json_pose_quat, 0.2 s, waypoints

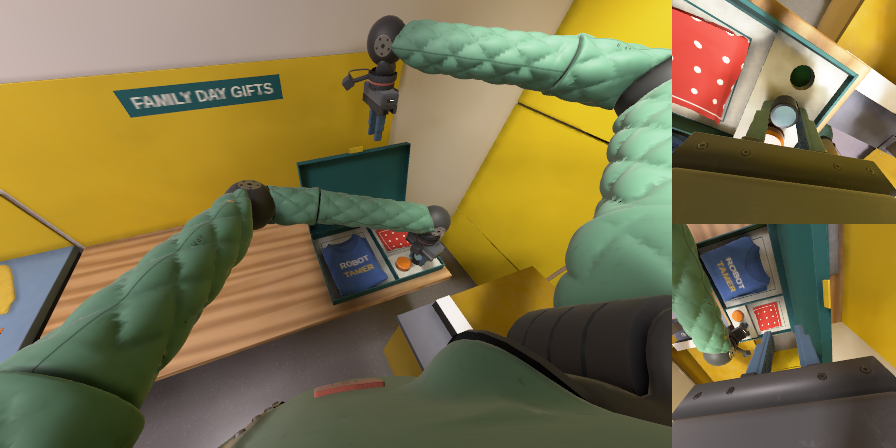R 703 -334 410, 0 0 -100, 100 1 0, 30. L 468 -446 37, 1 -5 -100, -96 -27 1, 35. Base. Head -18 48. Camera 139 -33 724, 63 -20 -75, -31 -95 0
{"right": {"position": [0.703, -0.334, 0.410], "rotation": [0.002, -0.705, -0.709, 0.000], "gripper": 0.030}, "left": {"position": [0.468, -0.446, 0.037], "rotation": [0.017, 0.797, -0.603, 0.019], "gripper": 0.035}, "base": [0.000, 0.000, 0.000], "head": [-0.313, 0.836]}

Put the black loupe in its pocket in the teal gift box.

{"left": {"position": [0.468, -0.446, 0.036], "gripper": 0.029}}
